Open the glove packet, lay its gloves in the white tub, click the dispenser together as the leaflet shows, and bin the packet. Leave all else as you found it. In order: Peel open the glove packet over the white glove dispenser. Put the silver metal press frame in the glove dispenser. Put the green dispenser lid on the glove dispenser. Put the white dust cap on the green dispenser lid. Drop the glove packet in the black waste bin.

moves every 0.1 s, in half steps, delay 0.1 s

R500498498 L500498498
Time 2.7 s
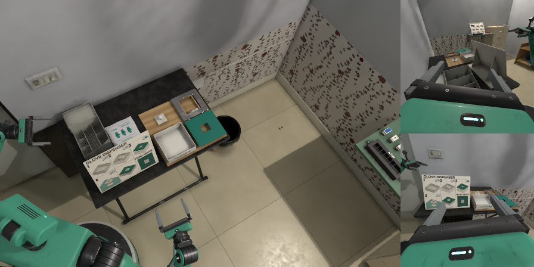C563 R479847338464507593589474537110e470926256 L338849424599507512510522403110e239907363

R500496498 L500494498
R500488498e500490500 L498486498e500490500
R498476498e498478500 L498476498e500478498
R498466498e496468500 L500468498e502468498
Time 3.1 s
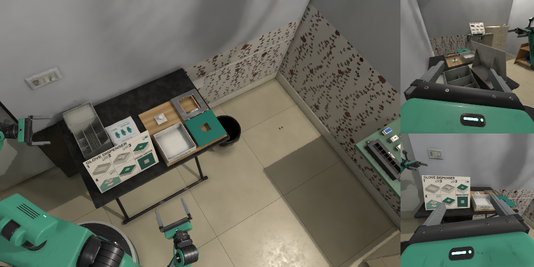C563 R480845338464507593589474537110e470925256 L338846424599507512510521403110e239906364

R500458498e500460500 L500458498e500460500
R500450498e508454500 L500450498e500454504
R500448498e510454500 L500448498e498454506
R498452498e508456500 L498450498e500456506
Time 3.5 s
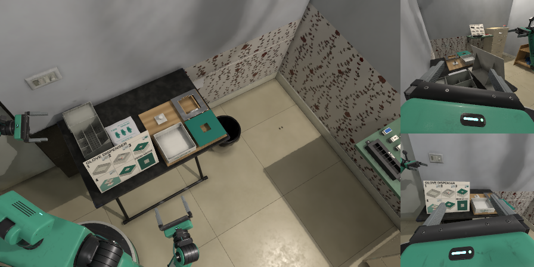C563 R480835338464507593589474537110e471916256 L338837424599507512510522403110e239897364

R498458498e500460500 L498458498e500460502
R500460498e498462500 L500460498e500460498
R500458498e498460500 L500458498e500460500
R500458498e500458500 L498458498e500460500
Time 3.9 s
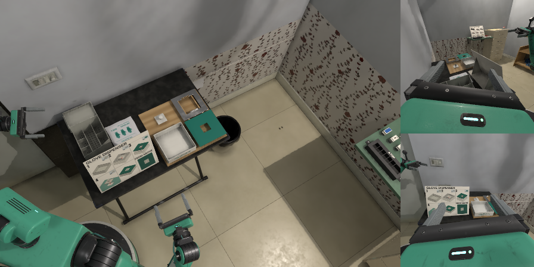C563 R480826338464507593589474537110e472907256 L338827424599507512510521403110e239887364

R498460498e498462500 L498460498e500462498
R498460498e498462500 L500460498e500460500
R500458498e500460500 L500458498e500460502
R500458498e502460500 L500458498e502460502
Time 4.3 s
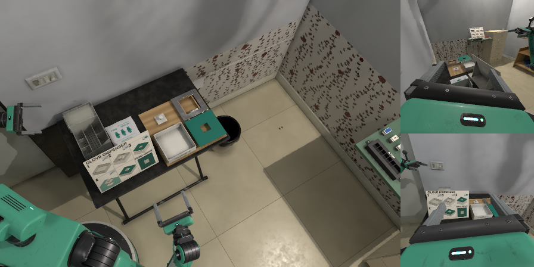C563 R479817338464507593589474537110e472898256 L338818424599507512510521403110e239878364

R500458498e500460502 L498458498e502460500
R498458498e500458502 L498458498e500458500
R498458498e500460500 L500458498e500460500
R500460498e498462500 L500460498e502462500
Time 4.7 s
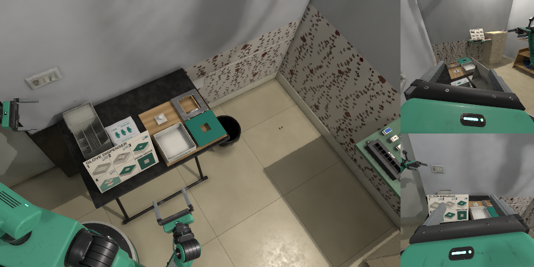C563 R479808338464507593589474537110e472888256 L338809424599507512510521403110e239869364

R500460498e498460500 L500458498e502460500
R498460498e496460500 L498460498e500460498
R498466498e490464500 L498466498e502464494
R500476498e488474500 L498476498e502474494
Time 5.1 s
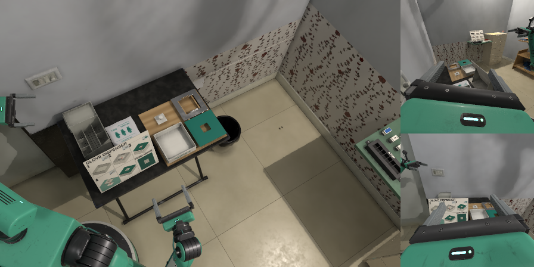C563 R479799338464507593589474537110e471879256 L338801424599507512510522403110e239860364

R500488496e494488500 L500486498
hold
L500498498
hold
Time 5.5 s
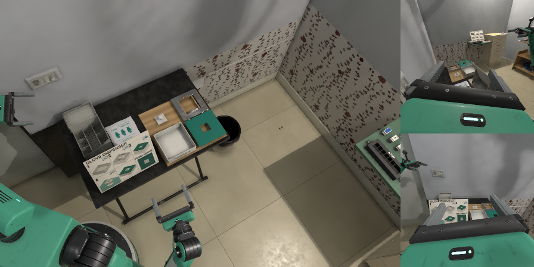C563 R480797338464507593589474537110e470876256 L338799424599507512510521403110e239857363

hold
hold
B500496503
B500490509
B500484515
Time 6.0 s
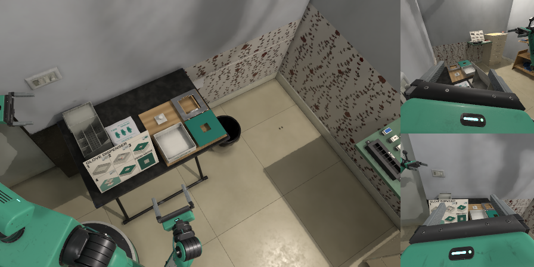C563 R479797338463507593589474537110e471876256 L337799424599506512510521403110e239857363

B500478520
B500471525
B500465530
B501460535
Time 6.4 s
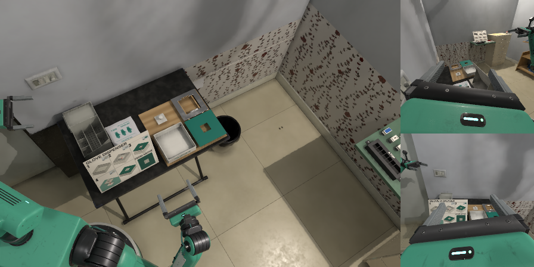C563 R485797343458507590587474543110e481876260 L338799420598506518516521404110e244857353

B501455540
B501450544
B502446548
B502442552
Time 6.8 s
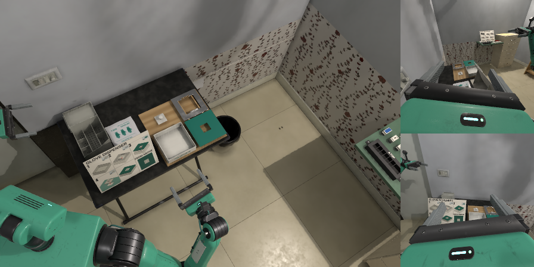C563 R496797353447507585581474553110e502876270 L341799411595506530528521406110e256857333

R502500500 B502438555
B502435558
B503432560
B503430561
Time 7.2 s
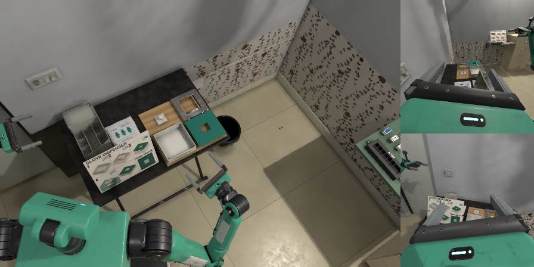C563 R509797368434507574571474566110e529876288 L346799400589506545543521412110e275857309

B503429562
B503429563
B503429564
B503429563
